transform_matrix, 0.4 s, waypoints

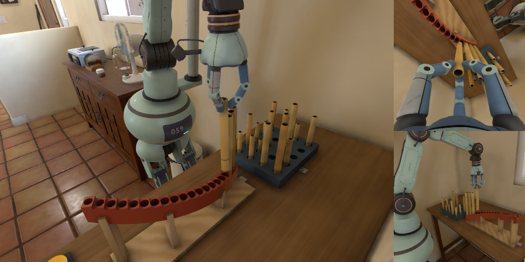R 452 -105 310, 0 0 -100, -40 92 0, 13, tips 0 -16 146, 12 7 146, -12 7 145. Base. Camera 780 -421 520, -69 50 -52, 62 79 -7
matrix: -0.916 -0.400 -0.002 0.452 -0.400 0.916 0.000 -0.105 0.002 0.000 -1.000 0.310; gripper: 0.013; thumb: 0.000 -0.016 0.146; index: 0.012 0.007 0.146; middle: -0.012 0.007 0.145
base: 0.000 0.000 0.000

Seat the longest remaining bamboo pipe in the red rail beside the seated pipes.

matrix: -0.913 -0.408 -0.002 0.451 -0.408 0.913 -0.007 -0.104 0.004 -0.005 -1.000 0.303; gripper: 0.001; thumb: 0.000 0.000 0.138; index: -0.006 -0.006 0.134; middle: 0.006 -0.005 0.134
